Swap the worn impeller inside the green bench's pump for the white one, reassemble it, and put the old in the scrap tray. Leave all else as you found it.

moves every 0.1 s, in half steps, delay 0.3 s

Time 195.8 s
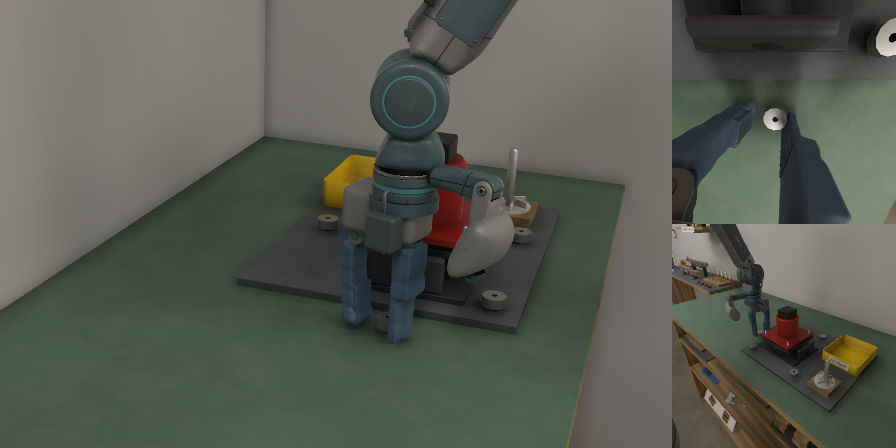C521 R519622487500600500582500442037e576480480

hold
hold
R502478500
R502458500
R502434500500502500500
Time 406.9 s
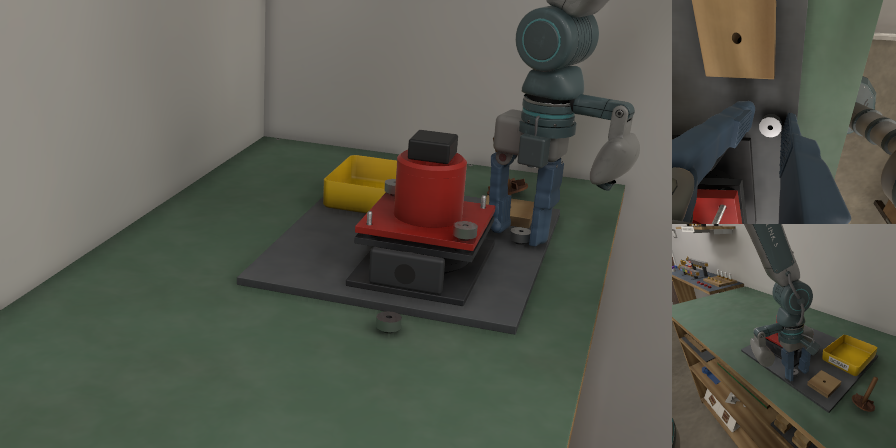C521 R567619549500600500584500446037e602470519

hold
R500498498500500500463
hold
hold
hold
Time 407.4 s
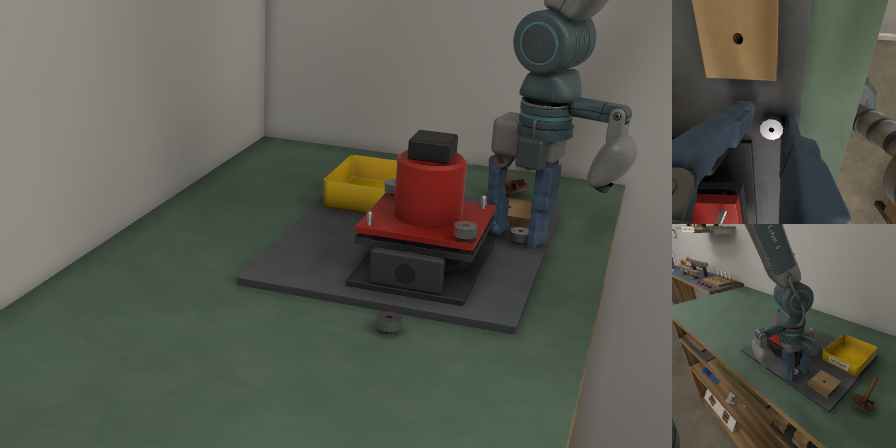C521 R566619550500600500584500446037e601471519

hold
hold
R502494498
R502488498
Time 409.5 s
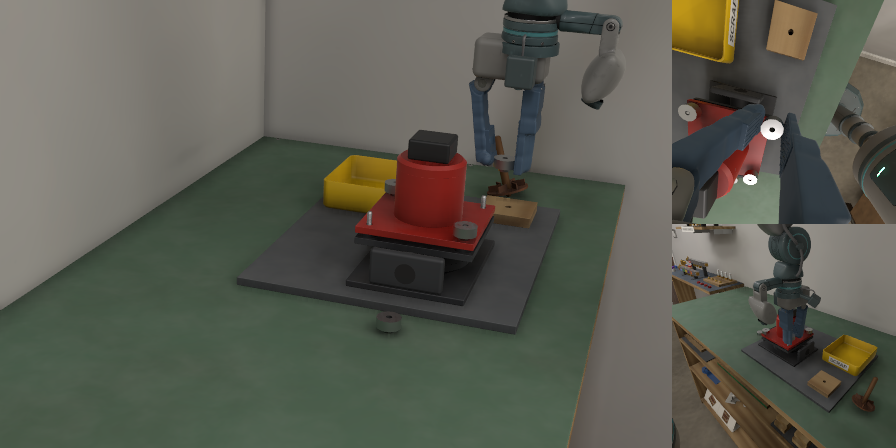C521 R556591543500600501594500466025e609458505

R488466490500492502500
R496484494
hold
hold
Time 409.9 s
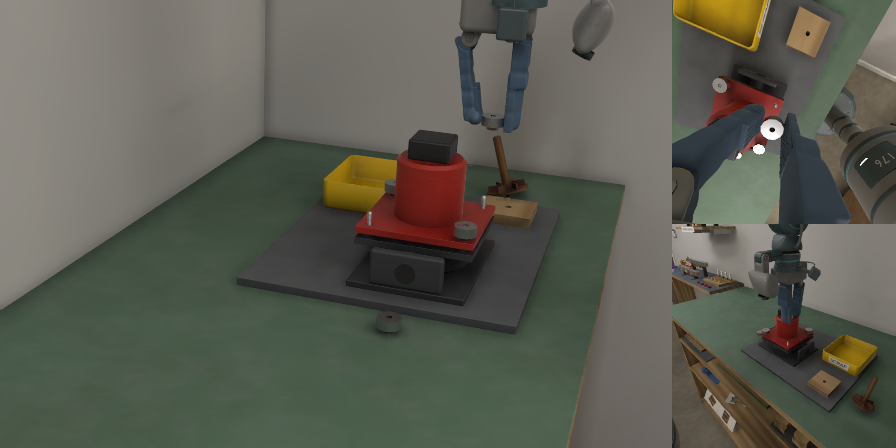C521 R551578539500600500597500477025e613453499

hold
hold
R502516498
R502540498
R502566498
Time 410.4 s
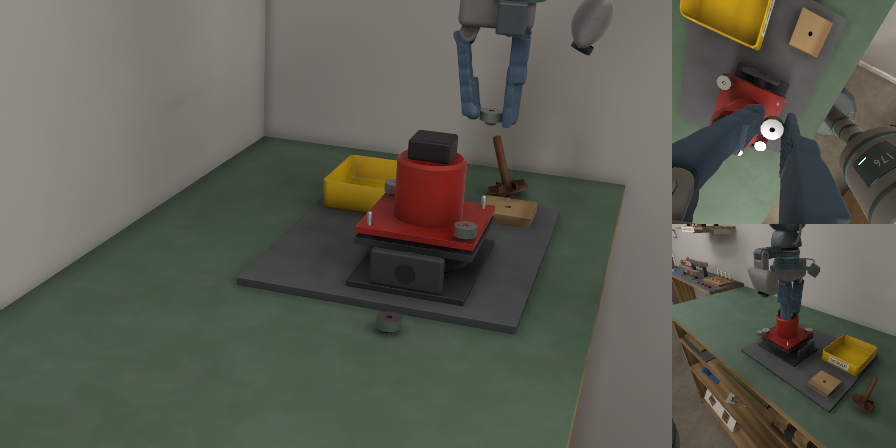C521 R551577539500600500598500478025e614453499

R502578498
R502572498
R502558498
R502538498
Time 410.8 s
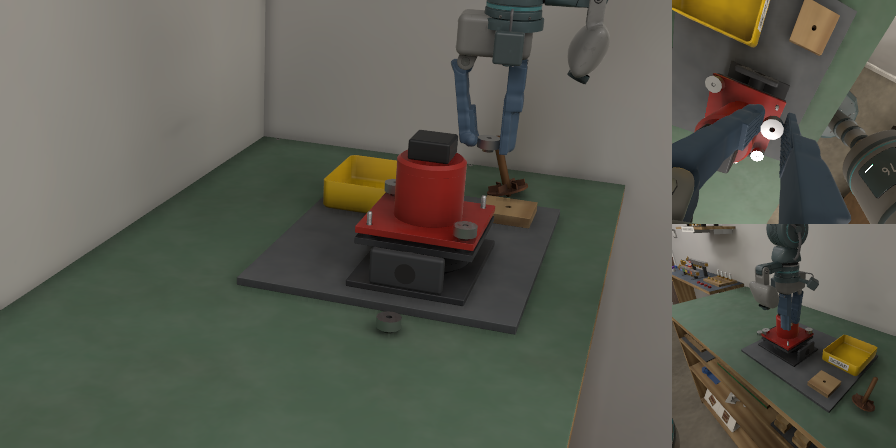C521 R551588539500600500598500478025e610456501

R502522498
R502510500
hold
R502504500500500498500
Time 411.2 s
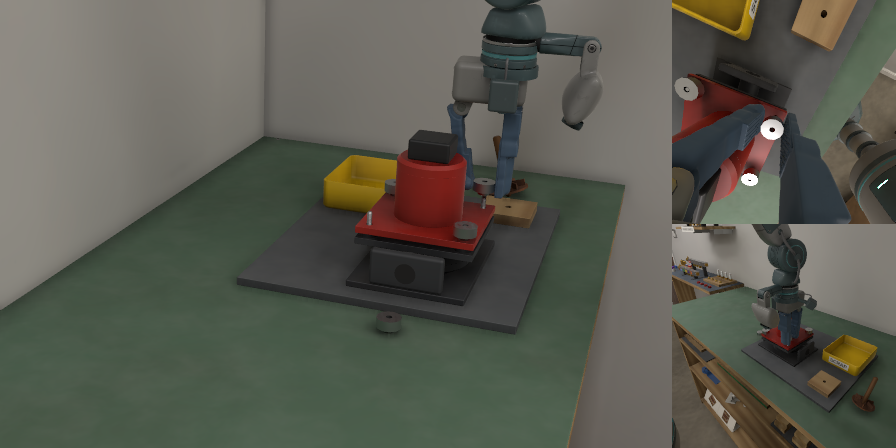C521 R551599539500600500598500478025e603461505

hold
hold
R502498500
R502492500
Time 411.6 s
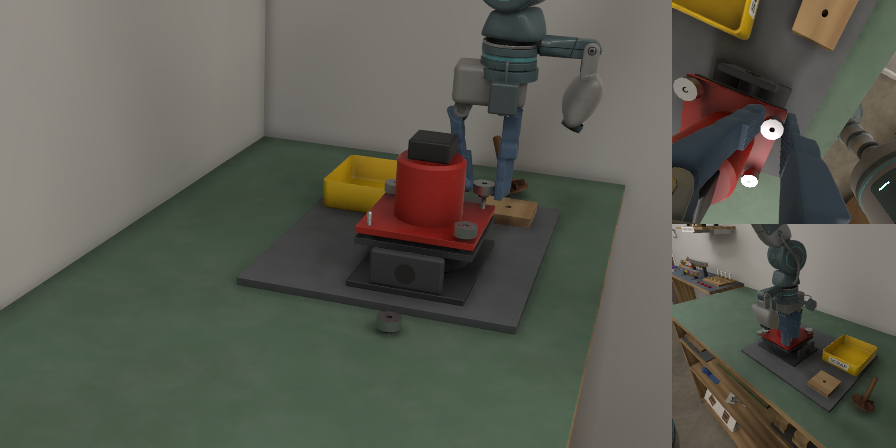C521 R551600539500600500598500478025e603462505

hold
R504492498
R504498498
R502504498
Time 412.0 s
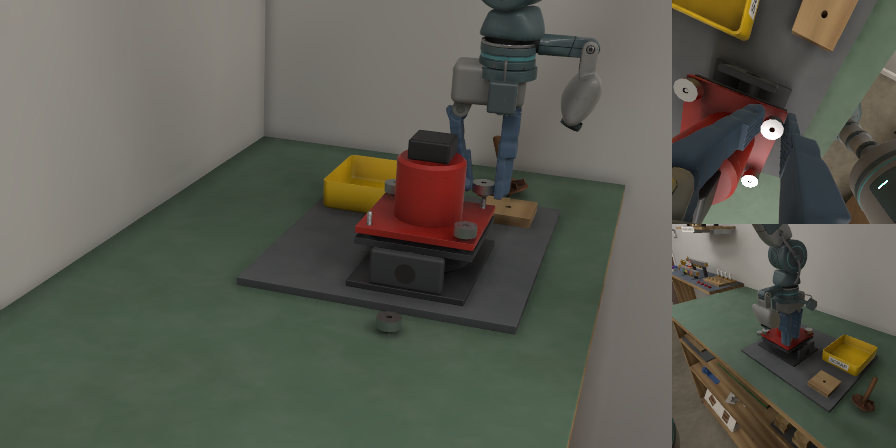C521 R551599539500600500598500478025e603462505

R502506498
R502504500
hold
hold
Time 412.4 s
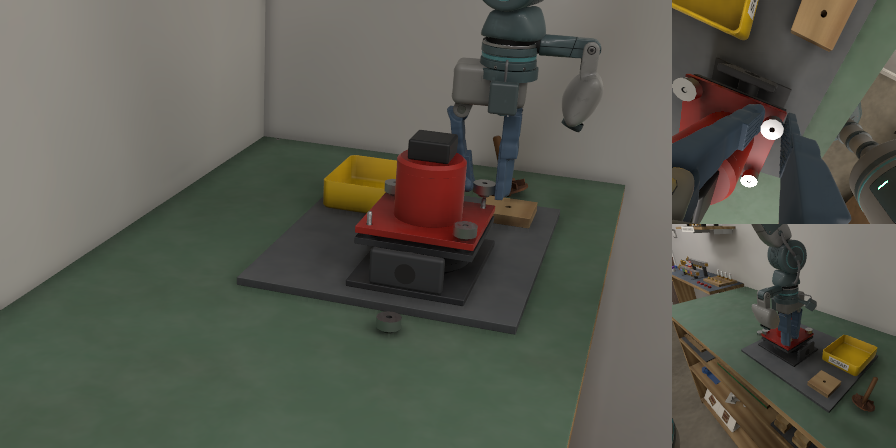C521 R551600539500600500598500478025e603462505

hold
R502504498
R500512496500508500500
R500510494500544500500
R500502490500582500500
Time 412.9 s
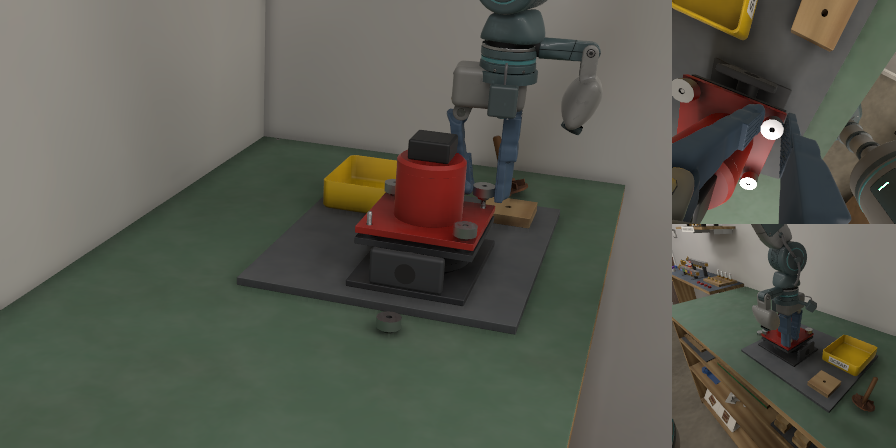C521 R551600539500600500598500478025e602462506

R498498486500602502500
R496498488500606502500
R494498488500606502500
R492498490500606502500
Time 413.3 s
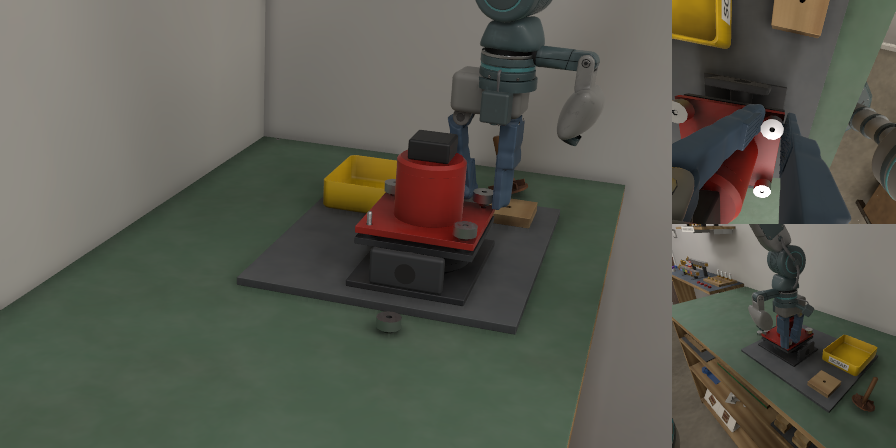C521 R551602538501600500586499449025e601463506

R490498492500606500500
R490498494500598500510
R494496494500562502509
R498496494502516502500
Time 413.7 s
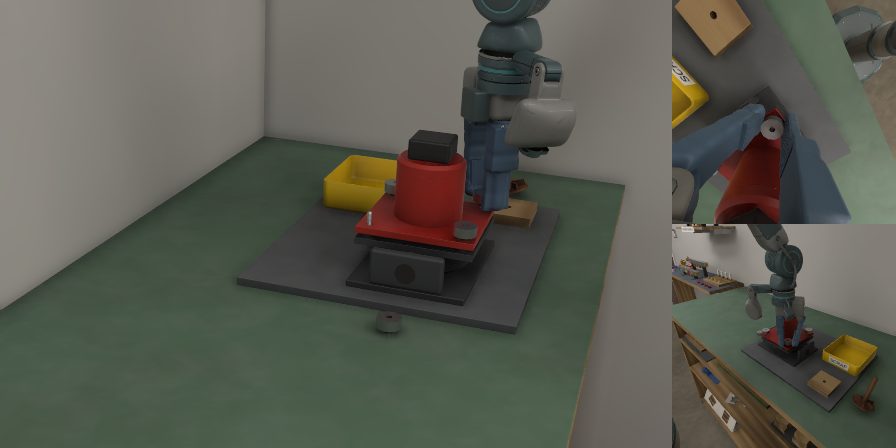C521 R550602535500600500525500403025e601463505

R506496496500458500500
R512496500500416500500
R516496506500398500500
R516498508500394500500
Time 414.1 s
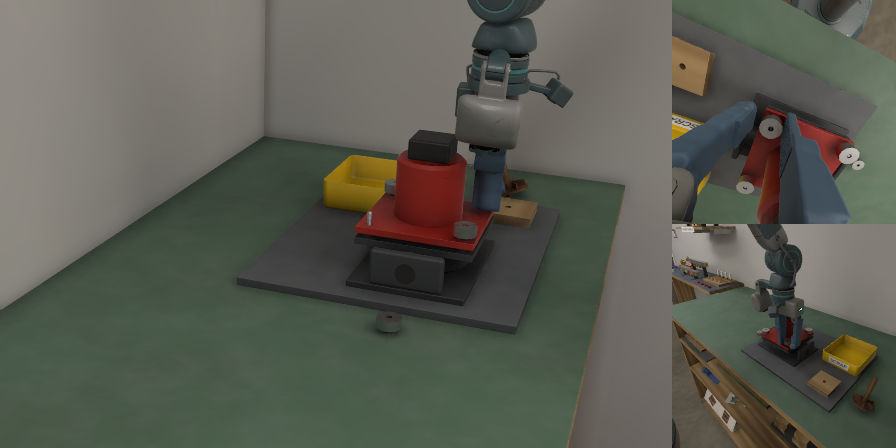C521 R548602534500600500479500402035e600463504

R512498512500394500500
R508498514500394500500
R506498514500394500500
R504498512500400500466
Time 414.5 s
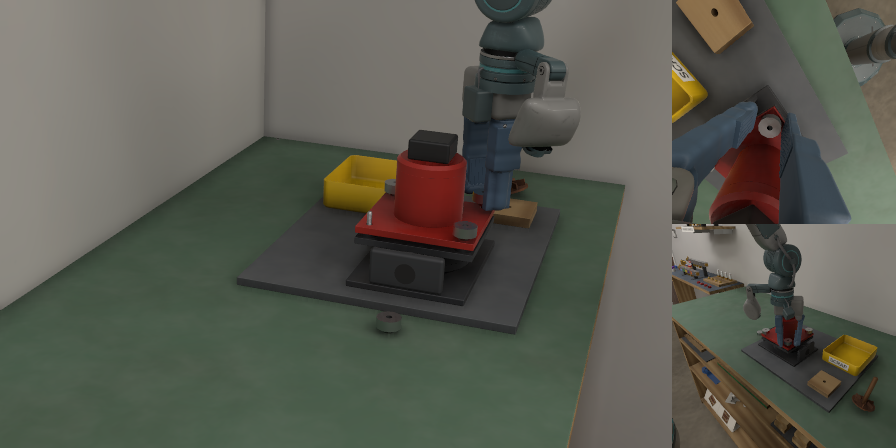C521 R550602535500600500546500411034e601463504

R500496508500436500500
R496498502500484500500
R498498494500540500500
R498498490502584502500
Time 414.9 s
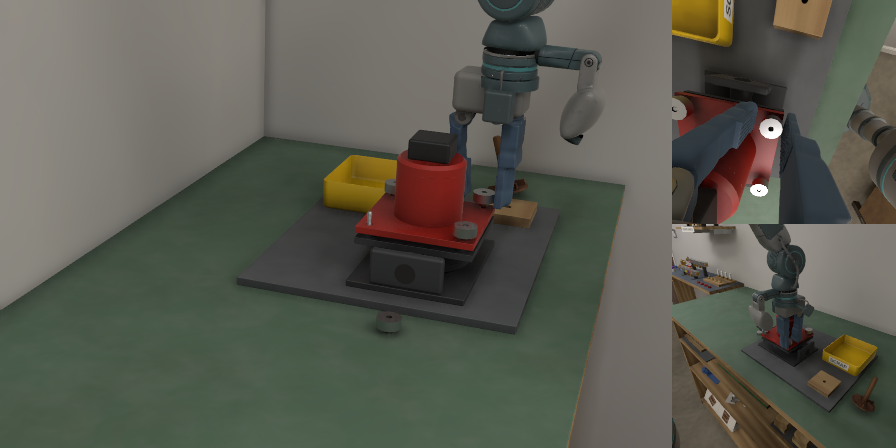C521 R551602538500600500595500468032e602463506

R496498488502604502500
R496498488500608502500
R494498490500608502500
R492498490500608502500
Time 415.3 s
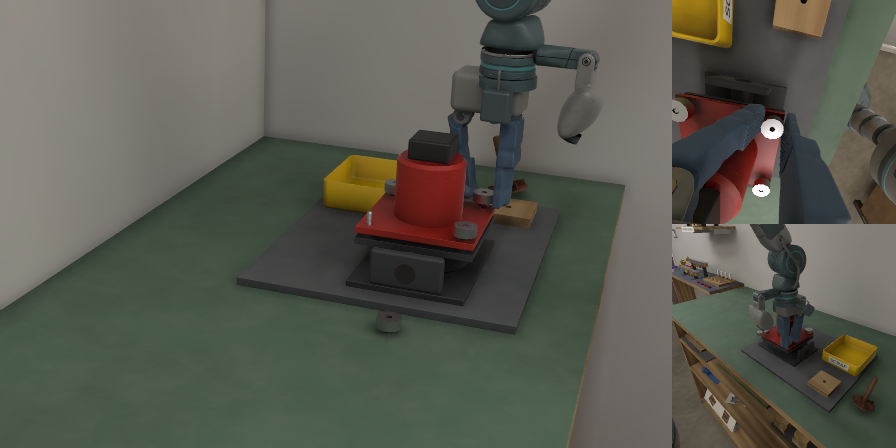C521 R551602538501600500587499450025e601463506

R490498492500606502500
R490498494500598502510
R494498494500562502509
R498498492500516502500
